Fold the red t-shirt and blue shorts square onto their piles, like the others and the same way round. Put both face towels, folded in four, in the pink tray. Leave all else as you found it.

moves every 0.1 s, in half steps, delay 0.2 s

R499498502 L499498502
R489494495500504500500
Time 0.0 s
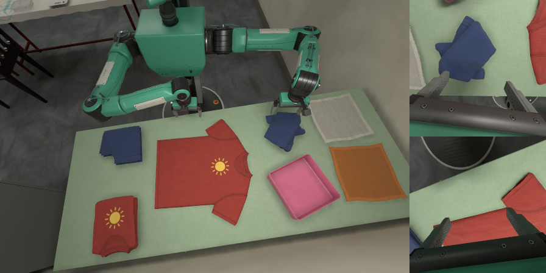C566 R467703370501600500600499497110e375661360 L583693363499600500400499503110e612662447

R476486486500512500500
R456474472500520500500
R440464460500528500500e440476512
R430460453500534500500e430448519
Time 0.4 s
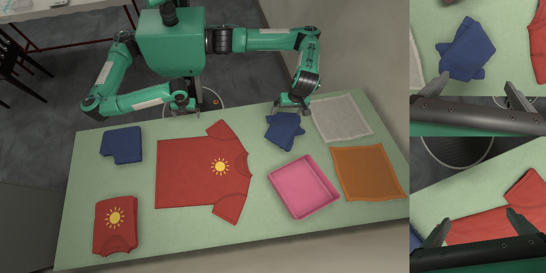C566 R464701368500600500600500491110e373661361 L583693363499600501400499503110e612662447

R427458451500536500500e431450522
R428456452500536500500e438466522
R428460452500534500500
R428460452499534502500
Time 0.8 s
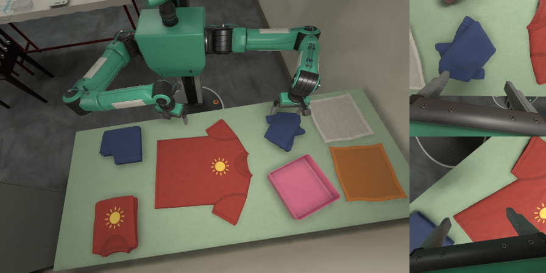C566 R450693358501600500595500468110e359653364 L583693363499600500400499502110e612662447

R428460452499534502500
R430458451498534499500e453476526
R427458451500534500500e454458531
R428458452500534500500e462458530
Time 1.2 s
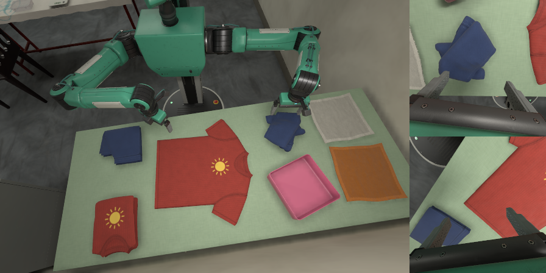C566 R435685348500600500584500445110e347649369 L583693363499600501400499503110e612662447

R428458452499536502500e467470526
R430460453499534502500
R430460451500534500500e476480520
R428458450500536500500e477464526
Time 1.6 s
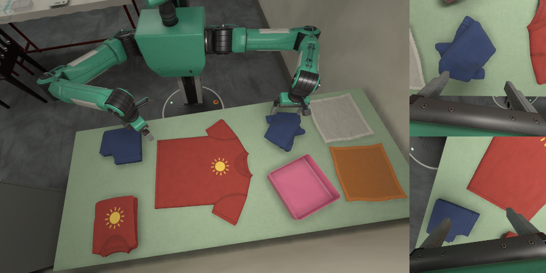C566 R420677337500600500567500426110e338641376 L583693363499600501400499502110e612662447

R428458452499534502500e483464525
R428458452497534500500e487476518
R428458452498534499500e489488512
R428460452500534500500e495472514
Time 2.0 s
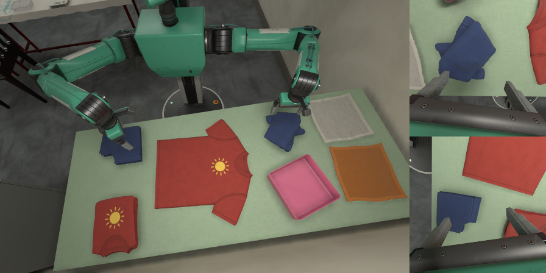C566 R406668326500600500547500412110e333635381 L583693363499600501400499502110e612662447

R428460452499534502500e502462514
R438464459499530502500e506472509
R451472468500524500500
R469482481500514500500
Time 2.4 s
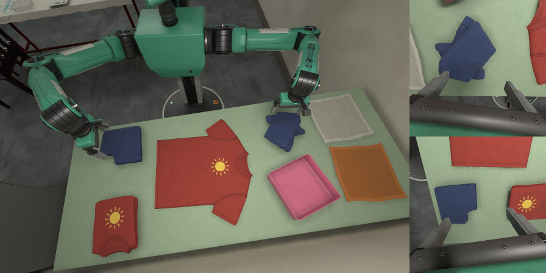C566 R391660316500600500523500403110e332630384 L583693363499600501400499503110e612662447

hold
hold
hold
hold
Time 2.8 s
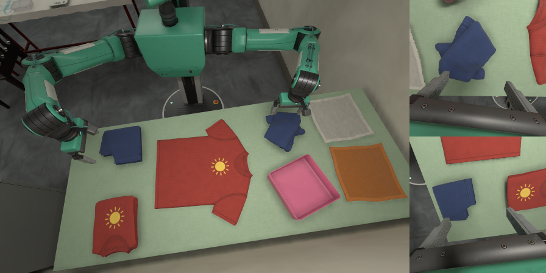C566 R386657312500600500515500401110e332628385 L583693363499600501400499502110e612662447

hold
R495498504
hold
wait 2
L495496521
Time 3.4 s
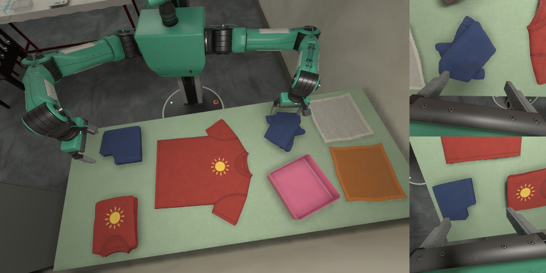C566 R386657312500600500515500401110e332628385 L583693363499600501400499502110e612662447

L493492544
L491490569
L491488586
L489490592
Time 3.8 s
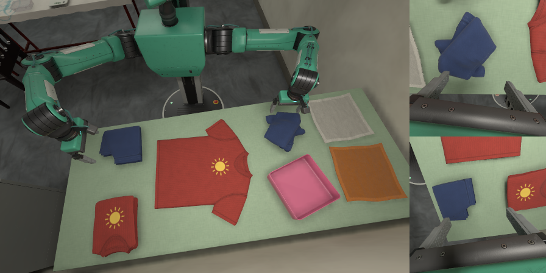C566 R386657312500600500515500401110e332628385 L583693367499600501400499502110e613664450

L488490594
L487490591501500498500e493522569
L489490590e490498576
L489490590e488490587
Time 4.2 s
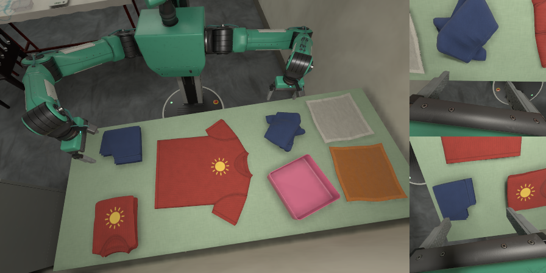C566 R386657313500600500515500401110e332628385 L581691385499600500400499503110e612674463

L488490594500502500500e480490591
L488490594e475490595
L487488591e471492594
L488490580e469492579
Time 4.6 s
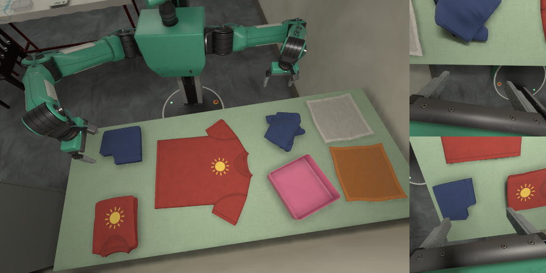C566 R386657312500600500515500401110e332628385 L579689404500600500400500503110e609674482

L490494559e474490562
R499500502 L495496535e484492537
Le495494511
hold
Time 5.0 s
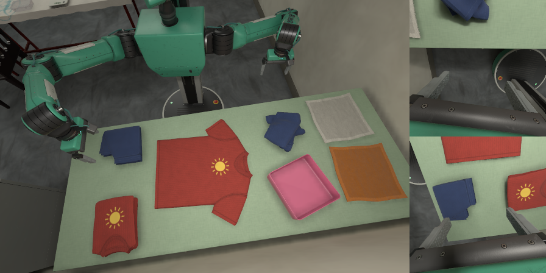C566 R386657313500600500515500401110e332628385 L576687420500600499400500503110e603673499

hold
hold
hold
L498498503
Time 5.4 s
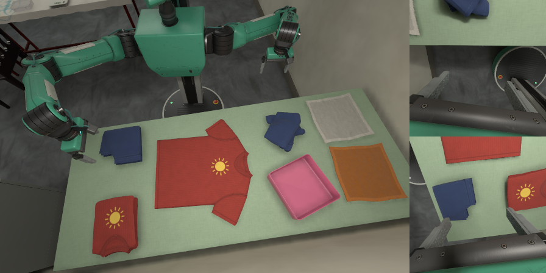C566 R386657313500600500515500401110e332628385 L576687421500600500400500503110e602672501

L498496503
L498496503
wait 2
R505504506500502500500 L491498489500506500500e507478490
R512510511500502500493 L481500472500514500493e514460476
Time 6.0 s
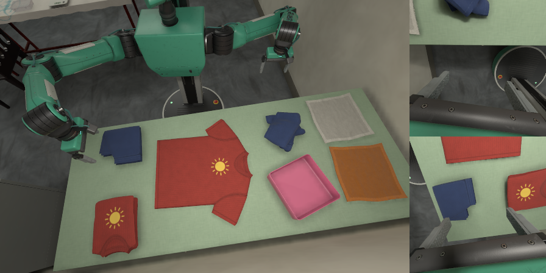C566 R386657313500600500515500401110e332628385 L576687422500600500400500503110e602672501

R520520517500502500500 L470502452500524500500e526448452
R526528518500502500492 L462504439500532500496e529448435
R529534521 L461506434500534500500e529452420
R529536521498502499495 L461508434500534500495e529472410
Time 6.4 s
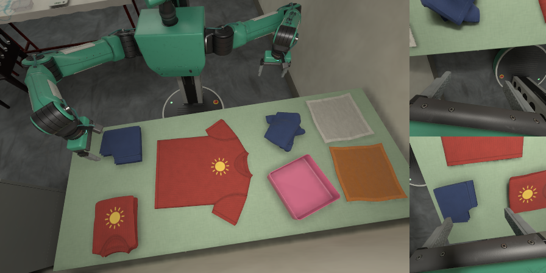C566 R389660315500600500513500401099e332628385 L572687414500600500401500516099e604665496

R531538522498504499500 L459512432500534500500e527488402
R529540521500504500496 L460514435497534500496e522504403
R531542519 L461516434497534500500
R531544519500502500496 L461516434499534502495
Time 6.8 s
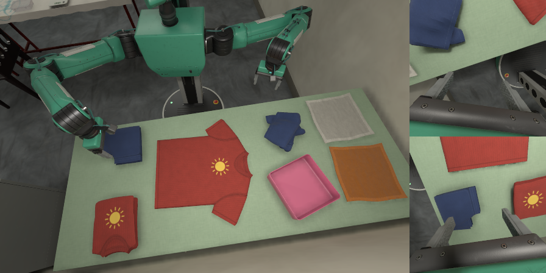C566 R396668319500600499511499401090e331631384 L564690400500600501408500540090e610659478

R529546518 L460520435500534500500
R529550518500502500495 L462520436498534499496
R530552516500504500500 L462522436498534499500
R532552517501504498496 L463524435500534500495
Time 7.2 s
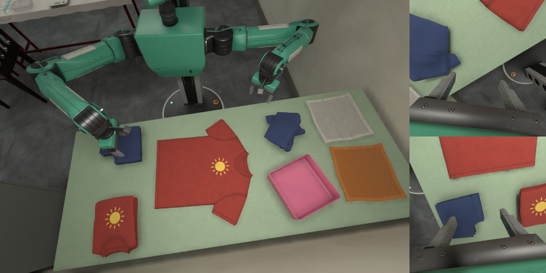C566 R402678322500600500510500401081e332634382 L556694385500600500421500561081e613661457

R530554516 L463528435500534500500
R530554516498502499495e511516488 L462528436500532500496
R530556516 L460528438497532500500
R530556516500502500496 L462530436497534500495
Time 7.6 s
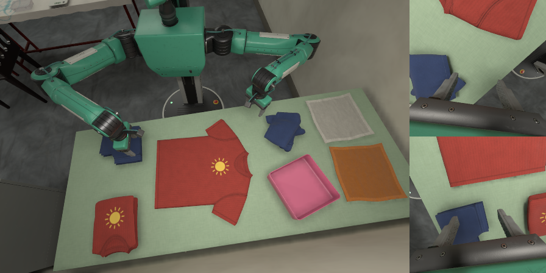C566 R409690325500600500508500400072e333638380 L549700371500600501438500579072e611665438

R531558515500502500500 L463532435498534499500e475518424
R531560512500502500496 L463534435500534500497
R530562513500502500500 L462536436500534500500
R531566515 L463542438499534502500
